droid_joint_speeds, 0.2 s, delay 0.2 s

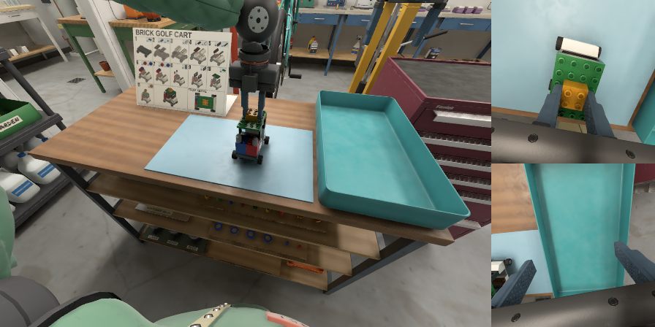R joints 120 52 -96 100 -69 104 -130, 736 -305 296, 0 0 -100, 0 -100 0, 110. L joints 127 34 -112 122 116 -75 69, 592 39 150, 0 0 -100, -17 -98 0, 31. Torso joints 505. Camera 142 7 415, 69 8 -72, 11 -99 0

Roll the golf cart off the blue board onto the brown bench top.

[0.00, 0.00, 0.00, 0.00, 0.00, 0.00, 0.00, 0.00, -0.03, -0.02, 0.01, -0.11, 0.01, -0.04, -0.08, 0.81, 0.001]
